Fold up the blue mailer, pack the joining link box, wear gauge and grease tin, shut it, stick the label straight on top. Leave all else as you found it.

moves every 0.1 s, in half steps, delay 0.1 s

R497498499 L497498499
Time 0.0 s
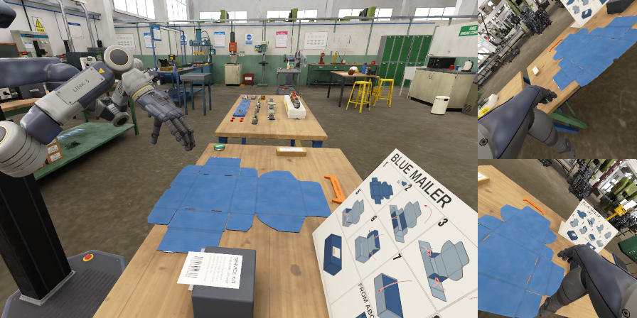C525 R453562408500600500596500473096t515488623i521606624m504606625r487607622l472604602e382550364 L413570519500600500404500527096t515512623i521394624m504394625r487393622l472396602e345578552

R497494499 L497494499
R497486499e500488500 L497486499e502486499
R496474497e500474500 L497472499e500474500
R496460497e500462500 L497460499e502462499
R496452497e501456502 L496452497e504454503
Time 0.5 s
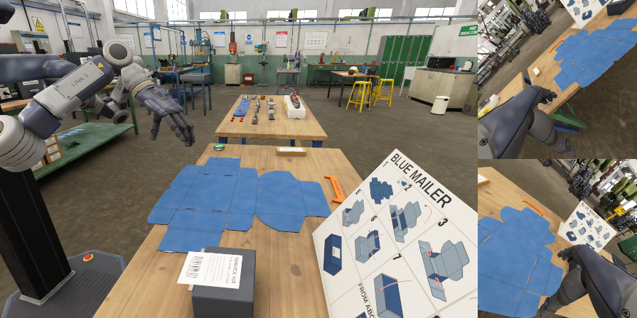C525 R453558408500600500596500473096t515488623i521606624m504606625r487607622l472604602e382547364 L413566519500600500404500527096t515512623i521394624m504394625r487393622l472396602e345575552

R497448499e502454504 L496448497e506452503
R497454499e502458504 L497454499e505456502
R497458499e501460502 L499458498e503460501
R497460499e501460502 L499460498e502460499
R497458499e500460500 L496458497e502460499
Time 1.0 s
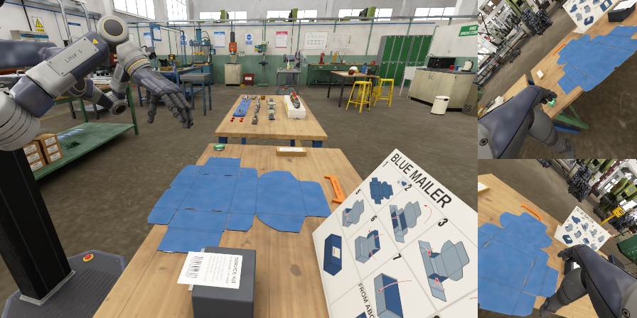C525 R453546408500600500596500473096t515488623i521606624m504606625r487607622l472604602e382535365 L413554519500600500404500527096t515512623i521394624m504394625r487393622l472396602e346562553

R496462497e500462500 L496460497e499462498
R496458497e500460500 L496458497e500460500
R497458499e501458502 L497458499e502460499
R497456499e501458502 L497456499e502458499
R497456499e501458502 L497456499e502456499
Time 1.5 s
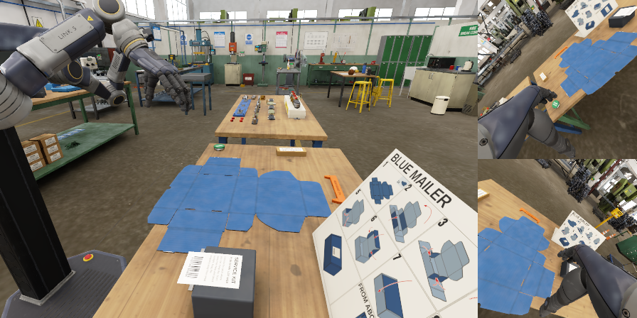C525 R453534408500600500596500473096t515488623i521606624m504606625r487607622l472604602e382524365 L413542519500600500404500527096t515512623i521394624m504394625r487393622l472396602e346551553

R496458497e500458500 L497456499e500458500
R496460497e500458500 L496458497e500460500
R498464496e500462500 L496464497e498466496
R497474499e500472500 L497476499e495476496
R497488499 L497488499
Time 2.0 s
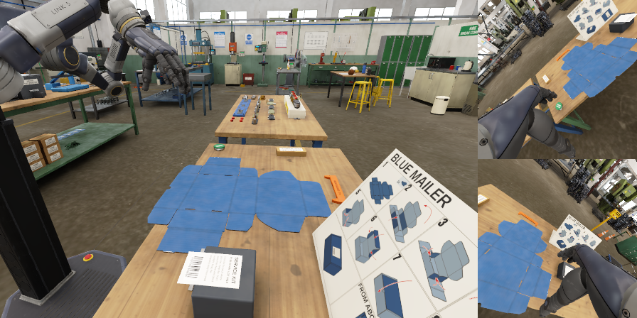C525 R453524408500600500596500473096t515488623i521606624m504606625r487607622l472604602e382513365 L413532519500600500404500527096t515512623i521394624m504394625r487393622l472396602e346540552

hold
hold
hold
hold
hold
B505502502
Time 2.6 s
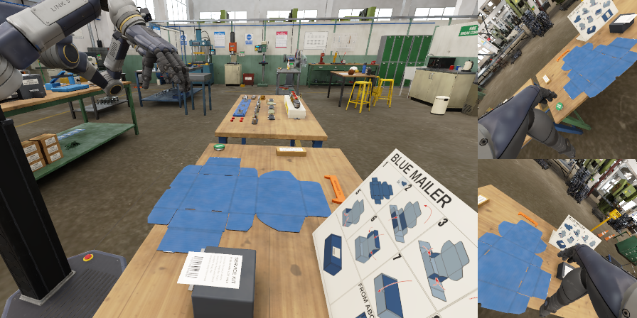C525 R453523408500600500596500473096t515488623i521606624m504606625r487607622l472604602e382511364 L413531519500600500404500527096t515512623i521394624m504394625r487393622l472396602e345539552

B515506507
B527512513
B536516517
B543519520
B548522522
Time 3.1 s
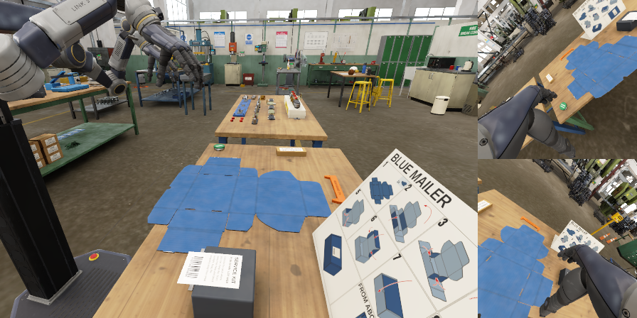C525 R465523414500600500597500476096t515488623i521606624m504606625r487607622l472604602e395511369 L420531523500600501403500524096t515512623i521394624m504394625r487393622l472396602e353539555

B550523523
B549522523
B545520521
B538517518
B529512514
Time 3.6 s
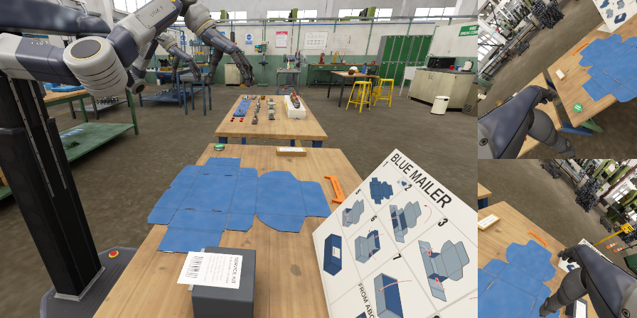C525 R496524434499600500599501485096t515488623i521606624m504606625r487607622l472604602e429511381 L442532538500600500401500516096t515512623i521394624m504394625r487393622l472396602e371539563

B519508509
hold
hold
hold
hold
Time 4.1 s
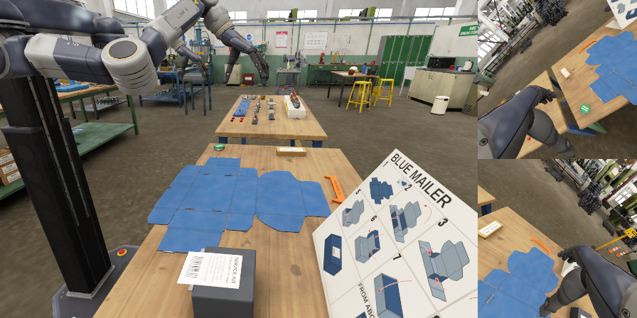C525 R505523440499600500599501487096t515488623i521606624m504606625r487607622l472604602e440511386 L449531544500600500401500513096t515512623i521394624m504394625r487393622l472396602e376539567

hold
hold
hold
hold
hold
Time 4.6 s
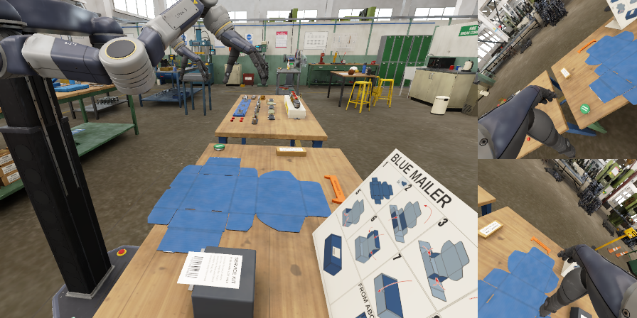C525 R505524440499600500599501487096t515488623i521606624m504606625r487607622l472604602e440511386 L449532544500600500401500513096t515512623i521394624m504394625r487393622l472396602e377539567

hold
hold
Li499500500m500507500r500502500
Li497500500m500533494r500520501l501508504
Li495500500m501555473r501552487l503537506
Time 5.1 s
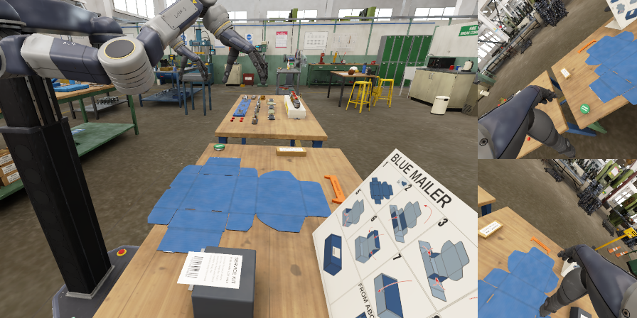C525 R505523440500600500599500487096t515488623i521606624m504606625r487607622l472604602e440511386 L448531543500600500401500513096t515512623i521394624m504396625r487394622l472396602e377539567

Lm502549457r502561457l507561486
Li497500500m502526462r502540448l506552460
Lr502512463l504525456
Lm500502493r501501488l500503475
Lm500500495r500500498l500500492
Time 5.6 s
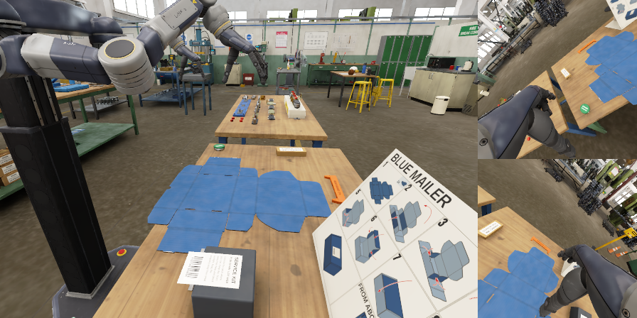C525 R505523440500600500599500487096t515488623i521606624m504606625r487607622l472604602e440511386 L448531543500600500401500513072t515512623i515395624m506456580r490460571l479462571e377539567

Lm500500496r500500498l501500498
Ri499500500m500493500r500499500 Ll501500498
Ri497500500m500467494r500480501l501492504 Lr500500498
Ri495500500m501445473r501448487l503463506 Lr500500498l500500498
Rm502451457r502438457l507439486
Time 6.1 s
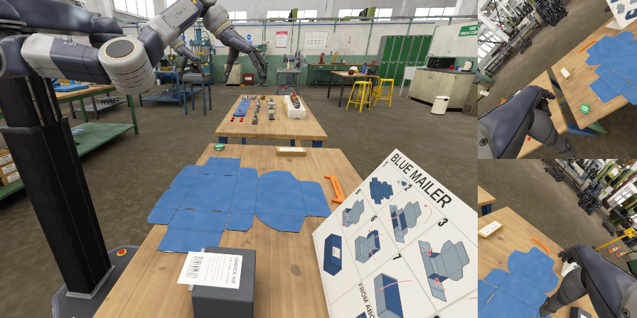C525 R505523440500600500599500487091t515488623i519606624m504582622r487592623l473598605e440511386 L448531543500600500401500513072t515512623i515395624m506457575r490460567l479462561e377539567

Ri497500500m502474462r502460448l506448460 Ll500500499
Rr502488463l504475456 Ll500499499
Rm500498493r501499488l500497472
Rm500500494r500500498l500500492
R497500495499498498500t500504501i500492501m500500496r500500497l500501496 L502500495500502500500t500496501i500508501
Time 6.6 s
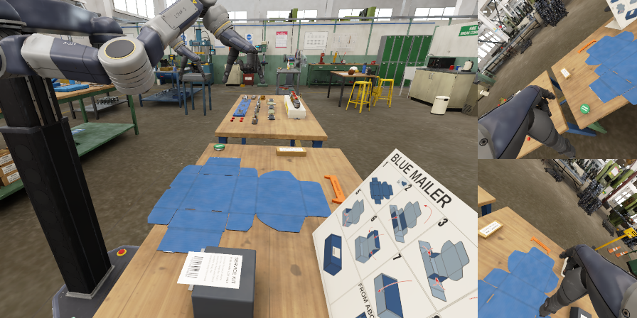C525 R505523440500600500599500487071t515488623i515605624m506543578r490540570l478538562e440511386 L448531543500600500401500513072t515512623i515395624m506457575r490460566l479461560e377539567

R496508472495486496500t500512501i500484500 L526504472503514496500t500488501i500516500
R494516447492472493500t500513501i500485497 L551508447506528490500i500515497
R494520435492466493500t500512498i500486488 L563512436508534489500t500489499i500514488
R492522436493466492500t500510493i501488484 L563514436508534489500t500490494i501512484
R491524439492466490500t500512485i501490488 L559516438507534487500t500487486i501510487e547506490
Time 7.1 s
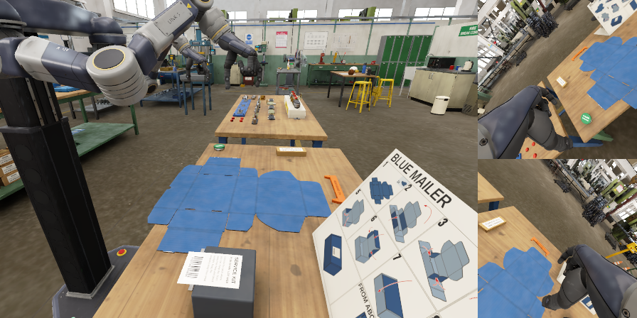C525 R504526431504600495600496505047t515502624i515585620m506544575r490540566l478539560e438516376 L458533535505600503405504530049t515499624i515415620m506457575r490460566l479461560e385540566

R491526441491466491500t500510485i501491494 L557518441507534487500t500489484i501510494e543506488
R492528443491466491500t501511490i501491499 L556520444507534487500t501489488i501510499e544510485
R492530443491466491500t501511496i501495500 L558524443507532487500t501489495i500505500e545512482
R492536440491468491500t501510498i500496500 L558528443505532488500t501490498i500504500e544512480
R492538440491468491500t500501499i501497499 L558530443505534488500t500497500i500502500e543510479
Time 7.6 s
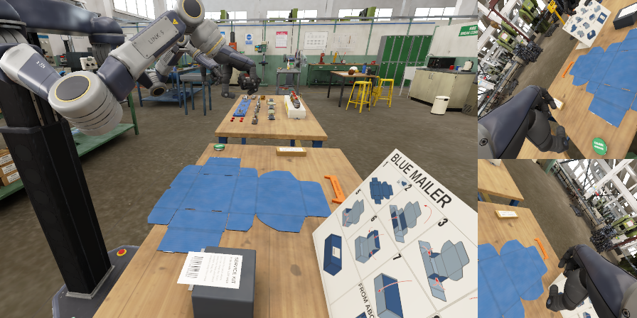C525 R503535413516598489591489540019t517522607i517569608m506544575r490540566l478539560e426529357 L477540518518598507421510561019t516478607i517431608m506457575r490460566l479461560e400542561

R492542440491466491500t501506497i502490495m500500497r500500498l501500498 L557534441507534487500
R492544440491466491500t500501500i500499500m500500499r500501500l501500500e449534462 L556538444507534487500t500499500
R492552440491466491500t500502501m500500501 L556544444507534487500t500499500
R492558440491466491500r500500501l500500501 L558550443507532487500t501497499i501504499m500500499r500500499l500500499
R493564442491468491500m500500501 L557558446505532488500t501498500i500501500m500500499r500499500l500501500
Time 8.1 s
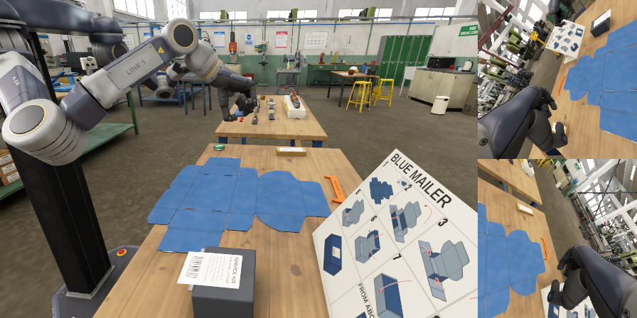C525 R503546399527595488575487565013t517527606i518565607m506543573r490540566l479539559e415537349 L493549504529596505444513582015t517475607i517433608m506457575r490460566l479461560e409544556

R493568445492468493500 L554562450506530490500i500499500m500499500r500500501l500500501
R494572451492472493500 L548566455506528490500m500500501r500500501l500500501
R494574455493476492500 L543568458504524491500e528512471
R493576463494480494500 L535570465502520492500e521512472
R494576469495482496500 L530570472503516494500
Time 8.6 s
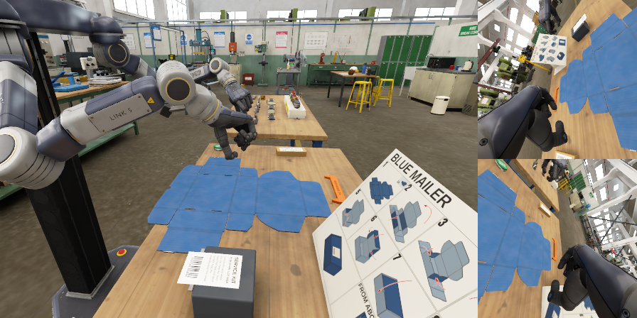C525 R502567384538592490552488584013t517527607i517567608m506543574r490540567l479539559e401550347 L509569489538592501471511595013t517473607i517433608m506457575r490460566l478461560e419548546

R495578475496486497500 L524574478502514495500
R496580480496490497500e485520510 L517576481502510495500
R496582489496494497500e488520511 L509576488501506497500
R498582492497496499500 L504578495
R497588499 L499586498
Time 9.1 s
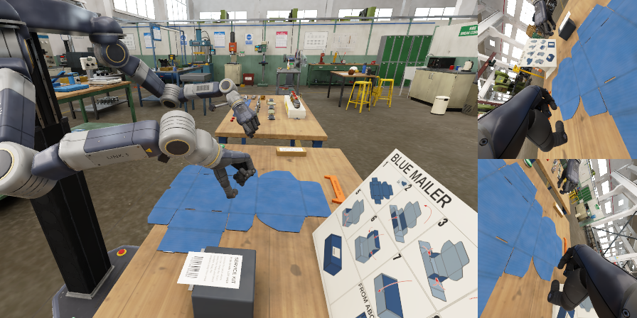C525 R501587378541591491543489589013t517527607i517567608m506543574r490540567l479539559e397555349 L515587484541591498481510598013t517473607i517433608m506457575r490460566l478461560e421553540

R498588501 L498588501501500497500e490522478
R496558502 L497556499
R497518499 L498518501
L496500502500500500500
hold
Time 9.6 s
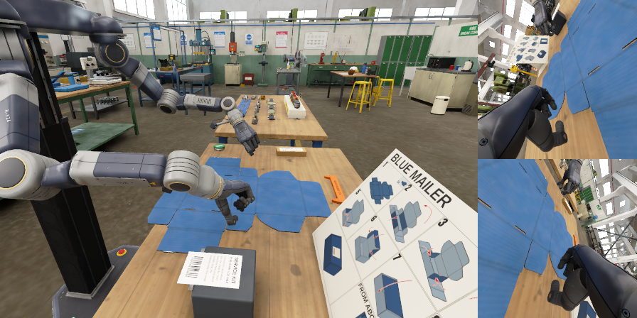C525 R501604378541591491543490590013t517527607i517567608m506543574r490540567l479539559e395560354 L515604484542591498481510598013t518473607i517433608m506457575r490460566l478461560e419558535

hold
hold
R498498501 L497496499
R496496502
hold
hold
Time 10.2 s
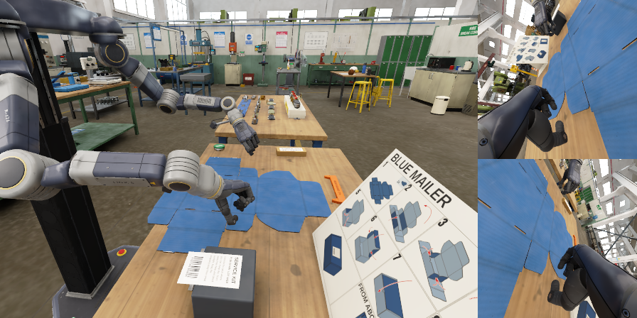C525 R501604378541591491543490590013t517527607i517567608m506543574r490540567l479539559e395560354 L515604484542591498481510598013t518473607i517433608m506457575r490460566l478461560e418558536

hold
R497538506 L493538492
R494574510 L491574484
R495572512 L491572484
R498548508 L494548489
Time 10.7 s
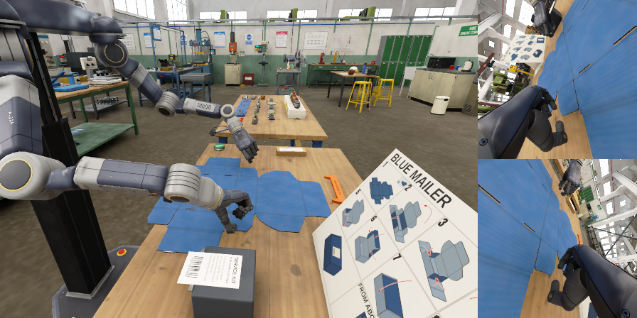C525 R501614380540591491543490590013t517527607i517567608m506543574r490540567l479539559e395562356 L514614482541591498482510598013t518473607i517433608m506457575r490460566l478461560e418560533

R498530508 L496530493
R497518506 L498518496
R497508504
R499508503t501500500
hold
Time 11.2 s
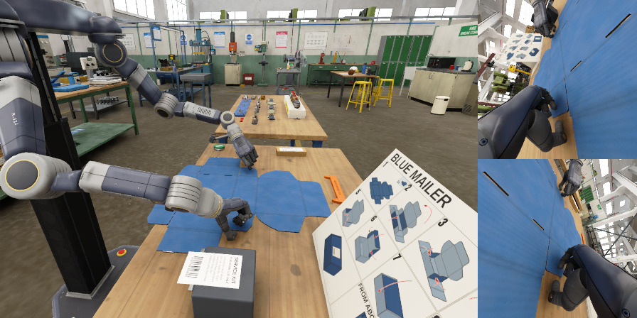C525 R501619381541591491543489590013t516527606i517566607m506543574r490540567l479539559e396563359 L514619481542591498481510598013t517472606i517433607m506457575r490460566l478461560e418562529

Rt502499500i500501501 Lt501501501
R497508504 L498508496i500500501
R501506513 L495508487
R499506523t503499501 L494506476
R500504525i499503502 L493506474t501502502
R500502521502500499500e502500499 L493504479498500501500t502502502i499498502
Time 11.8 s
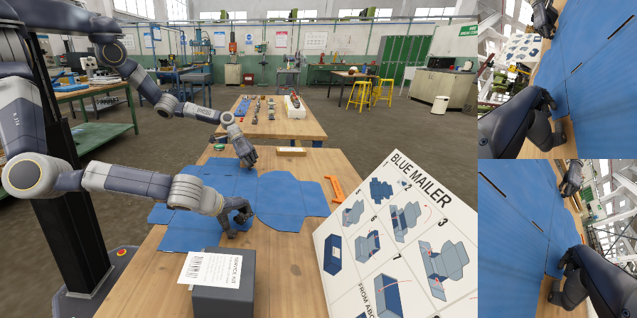C525 R501620384541591491543490590013t517527606i518566607m506543574r490540567l479539559e396564360 L513619478542591499481510598012t516473606i518434607m506457575r490460566l478461560e418562528

R500498516507500496500t502500501 L494498485493500499500
R499492514513500495500 L495494487486502499500
R498488513517498493500i500499500 L495490491480502497500t503498499i500500499e490506499
R498484513522498490500t502503498i500499499 L495486491477500495500
R495480512526500488500t502505497i500499499 L493480492472500495500t503495497
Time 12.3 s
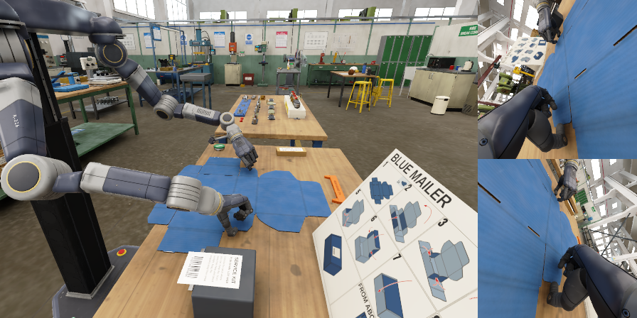C525 R502618385544590497542482589018t517523609i517568609m506543574r490540567l479539559e395564360 L513618476543590491482518597018t516477609i517432609m506457575r490460566l478461560e417563528

R494476510529500486500 L492476490468500495500t503493496
R495472512531498485500t502508496 L491472487466502496500t503492495
R498470517533498484500t503509496 L490468482465502494500t504491495
R499468523531500485500t504509496 L492466477468502495500t504491496
R498468530528500489500t505509497 L491466471470502496500t505491496
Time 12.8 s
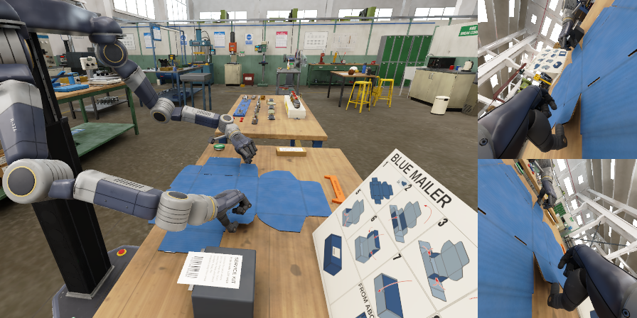C525 R502610386556580521538452579017t515524606i517568608m506543574r490540567l479539559e391568364 L513610475549580465483548586016t515476606i517433608m506457575r490460566l478461560e412567525

R499466539525498491500t506509498 L491468462472500495500t505492497
R500468546522498490500 L489470456475500496500t506494499
R502474558515498494500t506503501 L487472443
R503480569t505499503e497508515 L487478434493502499500t504501503e494508489
R506486574t502498502e501506515 L488486429497500499500t501502503e499506487
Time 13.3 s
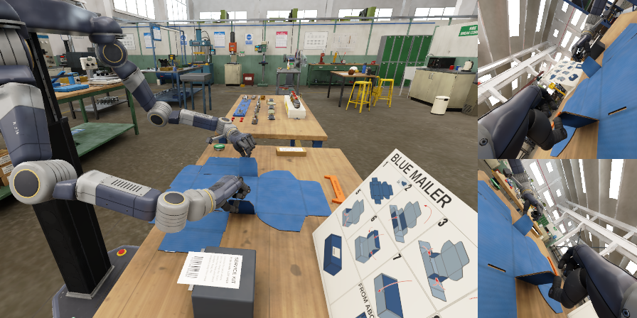C525 R503602396561571535533437570007t519533603i517568608m506543574r490540567l479539559e391570368 L512602465551571451485563576008t520468602i517433608m506457575r490460566l478461560e410570522

R506502577501500497500t501497502e507506521 L486502425t500503504e501506477
R505530572t500497502e513504527 L487530430t499503503e506504469
R505552559t499497501e518502529 L489552442t499503502
R503556539t498497501e520500523 L492558461t498503501
R502550524t498497501 L495550478
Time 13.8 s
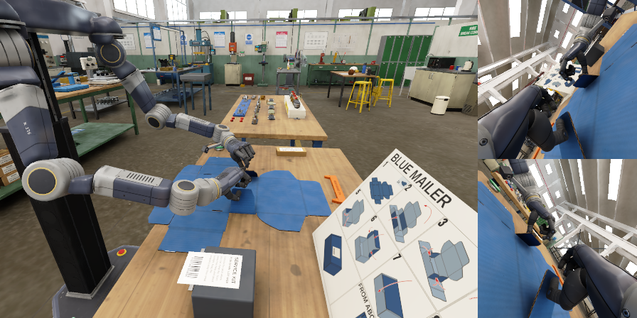C525 R505606415562570536533436569011t520529606i517568608m506543574r490540567l479539559e393572374 L509606447551570450486564575012t520471606i517433608m506457575r490460566l478461560e411571516

R500532512t498497501 L496532489
R498518505 L495520496t500502501
Lt501503501
R503516501t502496501
Lt503505501
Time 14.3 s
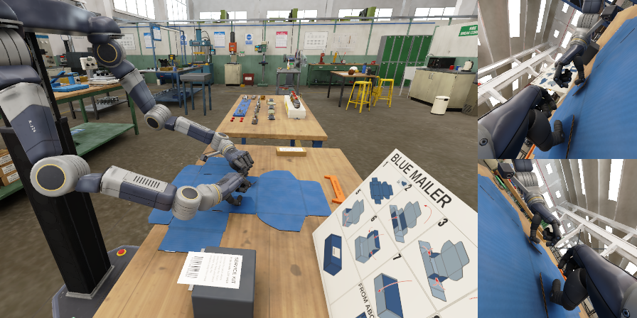C525 R505612418562570535533436570011t516529606i517568608m506543574r490540567l479539559e395571376 L508612444551570451486564576011t515471606i517433608m506457575r490460566l478461560e412571512

R502514499t503495502 Lt504505502
R501508497 L502510499t504506502
R501498493t503494502 L503500505t504506502
R497472479 L503472521t504506502
R492442461t501494501 L503444539t503507501
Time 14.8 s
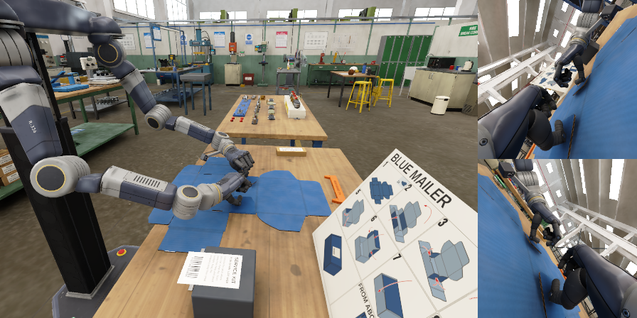C525 R506612418562571535533437570012t518528606i517568608m506543574r490540567l479539559e395571376 L509612444551571451485563576012t517471606i517433608m506457575r490460566l478461560e412571513

R487426439 L502426563t501503500
R482434421498500501500t499501500 L503434580502500499500t498498499e497488545
R485454415486500508500t499503499e494482451 L509454586514500501500t497496499
R488474420474500512500t499504499e498476446 L509474579526502506500
R474490437474500514500 L486488558530502509500
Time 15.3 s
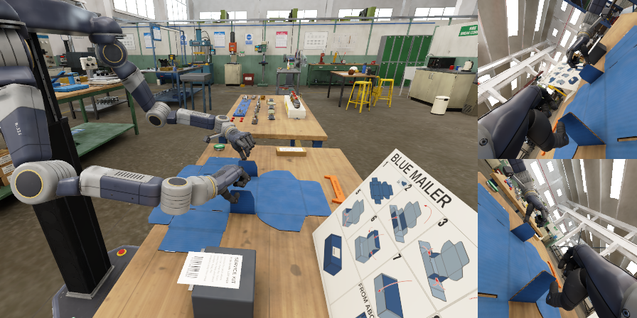C525 R503597400560573532534440572016t518524607i517568608m506543574r490540567l479539559e390570367 L511597462551573454485560579016t518475607i517433608m506457575r490460566l478461560e410569523

R451498456477498517500 L458498539526502511500
R421504477482498517500 L426504531522502511500
R401506490486498517500 L407506530518502513500
R393510500489498517500 L398508531514502513500e423524501
R390516503491498516500 L396512532514502513500e421524489
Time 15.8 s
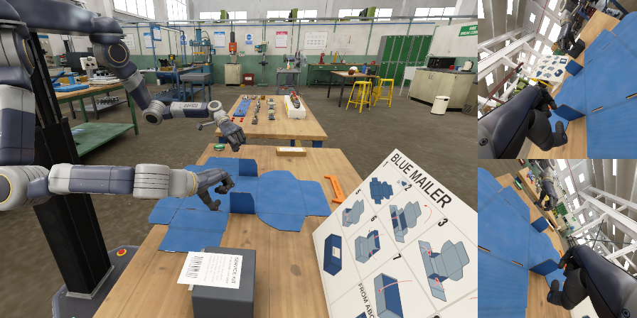C525 R487598389549586517541461583014t518527606i517568608m506543574r490540567l479539559e378571363 L497598474542586472482539590014t517474606i517433608m506457575r490460566l478461560e399570530

R392520507492498518500 L398518531513502516500e421524473
R394522506492498518500 L400522530513502516500e425522454
R398528501491496521500 L403530531513504516500e432522439
R404538500491496521500 L409538529512504518500e446524406
R419552499494496519500 L425550525511504517500e474520361
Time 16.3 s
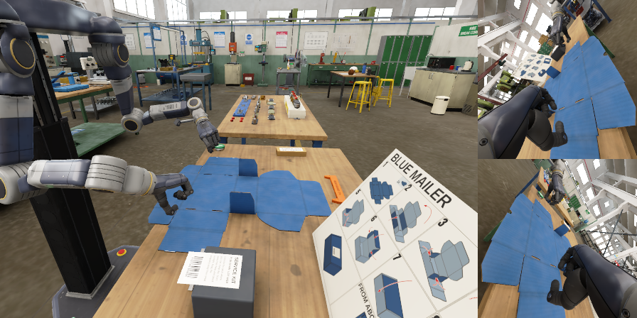C525 R458603389534593509545475586014t518527606i517568608m506543574r490540567l479539559e362579383 L470603484531593482479525594014t517474606i517433608m506457575r490460566l478461560e377577520

R436560499495496516500 L441558517510504515500e501508351
R462556501497496511500 L461554503506504511500e505498406
R484544504 L482544496e500498466
R496530509 L492532493e497500490
R500520512 L495522491e497500495
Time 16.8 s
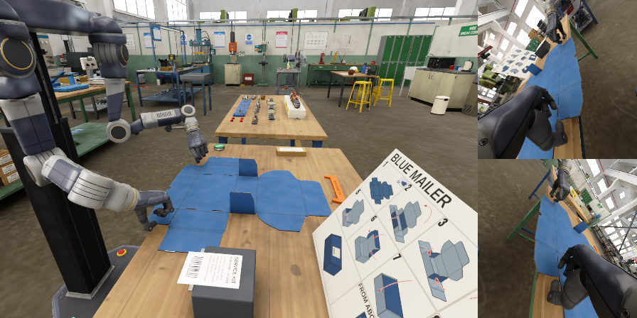C525 R444617388524597506545483587014t518527606i517568608m506543574r490540567l479539559e363579405 L457617488521597488478517596014t517474606i517432608m506457575r490460566l478461560e375579491

R499510507e494500494 L496512493
R499504503e495500491
hold
hold
hold
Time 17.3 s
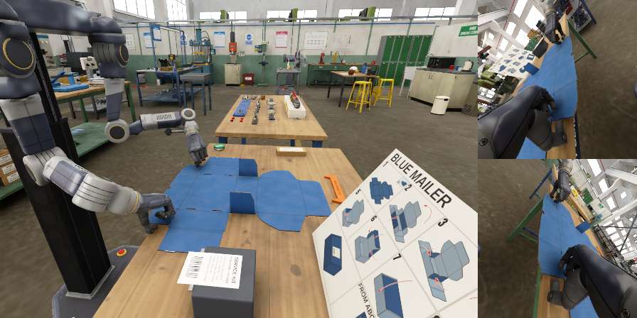C525 R444620390523597506545484588013t517527606i517568608m506543574r490540567l479539559e363579406 L456620486521597488479516596014t517473606i517432608m506457575r490460566l478461560e374579490

Lt501500500
R499502507t500499501 L497500495
R501502515 L495500487
R503502519 L495500482498498501500
R503502519502498499500 L495500482e493498488
R502500517504498500500t501500501 L496498484497500499500e493498495
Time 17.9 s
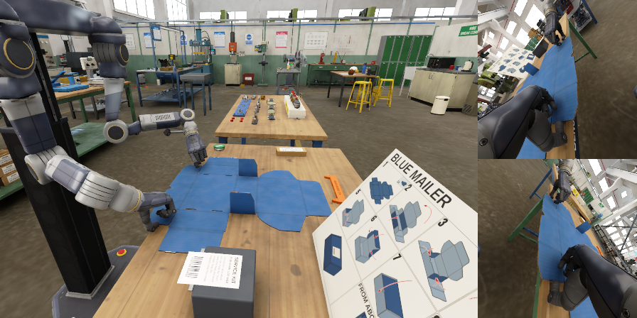C525 R444619392523597506545484588015t516525607i517568608m506543574r490540567l479539559e363579407 L456619484521597489477516596015t516474607i517432608m506457575r490460566l478461560e374579487

R502496517510498497500 L497492486492500498500e496500497
R502492517514498492500t502503500 L497488486485500497500e497500499
R501488515519498489500 L498486488479502495500t503496498e499500503
R499484514524500489500t503506498 L496482489477502495500e502500504
R498480513526500488500t503508496 L494480489474500494500t504494497e502500504
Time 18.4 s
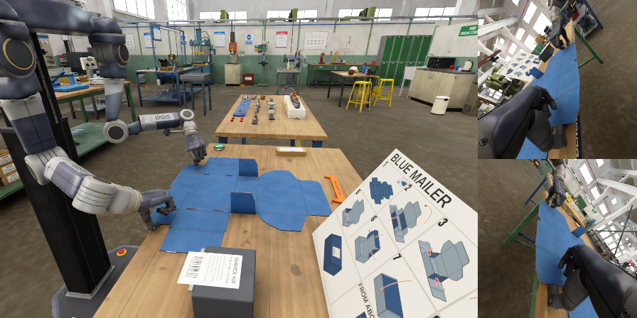C525 R445617393528595515544473586020t515521610i517568608m506543574r490540567l479539559e363579407 L456617484523595479478527594018t515477609i517432608m506457575r490460566l478461560e373579488

R499476514526498486500t504510495 L495476487469500494500t504493496e499500507
R500472516529498486500t505511495 L494474485467502493500t504491496
R500470521531500485500e496500497 L494472481469502494500t505491496
R501468527529500486500 L495468473472500495500
R501468536526498488500t506508499 L493468467472500495500t506493498
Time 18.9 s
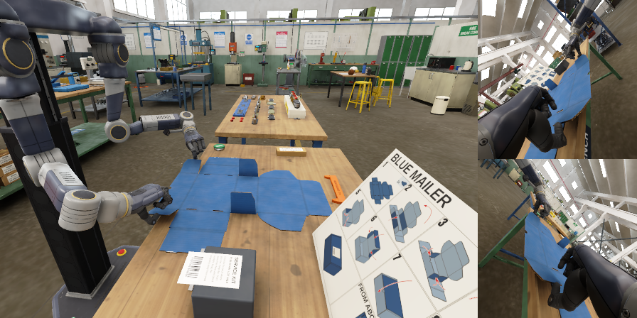C525 R445608395540584538539447576016t515525604i517568608m506543574r490540567l479539559e363579404 L455608481529584454480552583014t515473603i517432608m506457575r490460566l478461560e374579490

R502468542524498489500 L493468463475502496500
R505470550519498492500t506503503 L492470456480502497500t506498502
R506474561511500494500t505499504 L491470446487500498500t504501504
R506482570t504496504 L490478435t503503504
R507492576t501495502 L489492426t501505504
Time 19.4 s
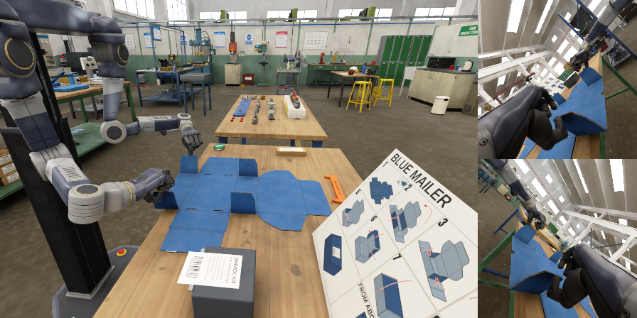C525 R446601407544576548535436569009t521531605i517568608m506543574r490540567l479539559e363578411 L454600470531576443482564575008t521467603i517432608m506457575r490460566l478461560e373578484

R506512574 L488514424t500505503e482480442
R505538568t499497501 L489538431t498504503e485480451
R505554554t498498501 L491554446t498503502e489486472
R504556537t498498501 L494556464t498502501e493494488
R501544522t498499501 L497544481t498502500
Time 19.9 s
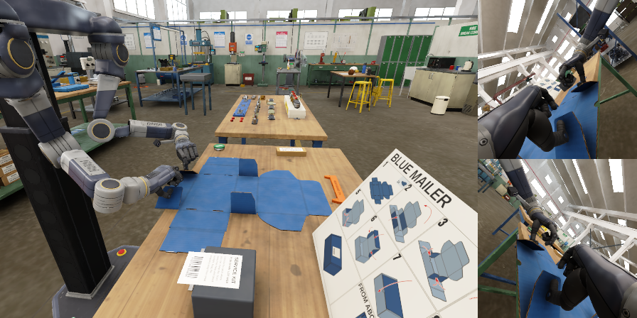C525 R448609424544575549535436568014t520527606i517568608m506543574r490540567l479539559e362574424 L452609453531576442482564575014t519473608i517432608m506457575r490460566l478461560e368573471

R500528512t498499500 L497528490t498501500
R498520505 L497518495
R503518505t500498501 Lt500502500
hold
Rt502496502
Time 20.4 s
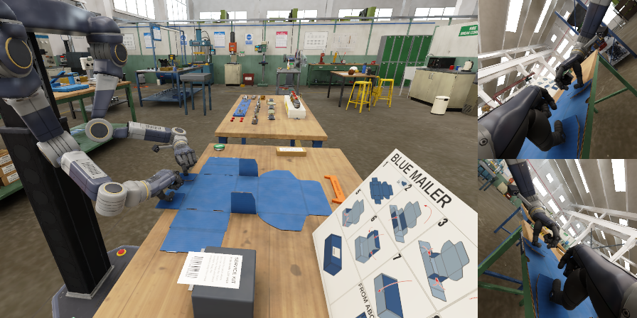C525 R448612425544576547535437570011t515529606i517568608m506543574r490540567l479539559e361574425 L451613451532576444483563576012t515471606i517432608m506457575r490460566l478461560e368573471

Rt502495502 L506512494t502504501
R506512503t503495502 L504510495t503505502
R506496494t503494502 L505492504
R503468480 L508464519t503505502
R498440458t502495501 L509438541t502504501
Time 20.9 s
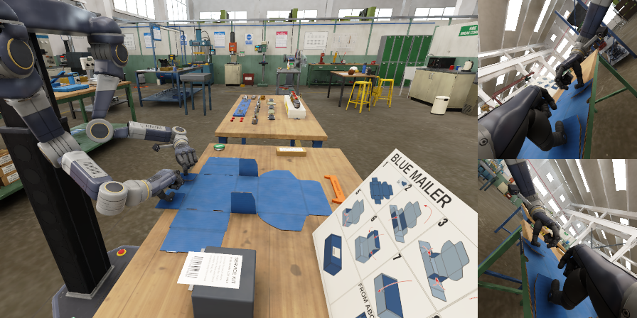C525 R448611425544577547535437569014t518526607i517568608m506543574r490540567l479539559e361574425 L452611452531576443482563576015t518474607i517433608m506457575r490460566l478461560e368573471

R490428437 L505430563t500501500
R485440422496500502500t499502499 L505440579504500500500t499498499e522516545
R485458415486500508500t498503499 L507458587515500503500e522520561
R497476411476500511500 L517478589525500504500t499498499e521522584
R510492410472500511500 L531492586530498502500
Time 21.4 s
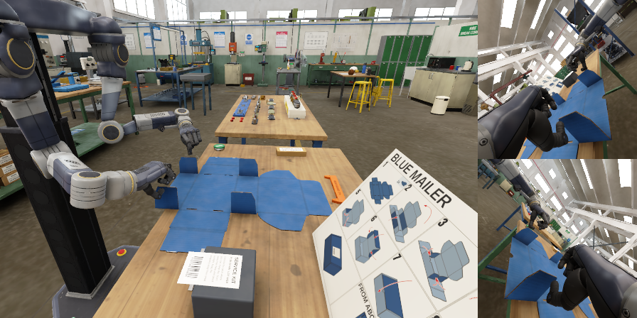C525 R446597405541581542537443573015t517525607i517568608m506543574r490540567l479539559e362578413 L454597472530581449481557580015t518474607i517432608m506457575r490460566l478461560e372577481

R526502410471502509500 L549502581531496499500
R544508414471504505500t500501500 L564508572530496497500t500499500
R555514417470506500500 L574514569529496495500
R561518419470506500500 L578518564527496495500
R559526420472504499500e524474407 L575528562527496495500
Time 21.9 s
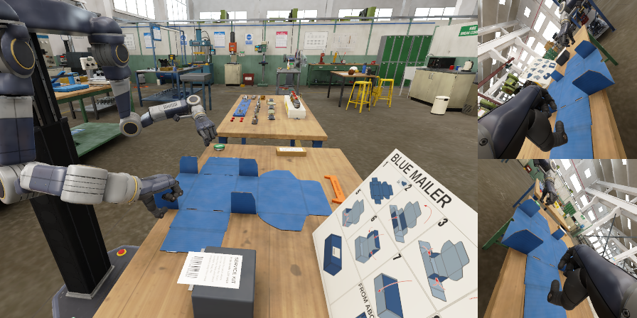C525 R459600378536592514543470585014t517527607i517568608m506543574r490540567l479539559e365577376 L473600495532592477479530593014t517473606i517432608m506457575r490460566l478461560e382577519

R551538422473504501500 L566540562527496495500
R538552431478504501500 L553552555522496495500
R527564444481502499500 L541562546518496495500
R517564464486500499500 L524562532514498497500
R506550485 L509550513
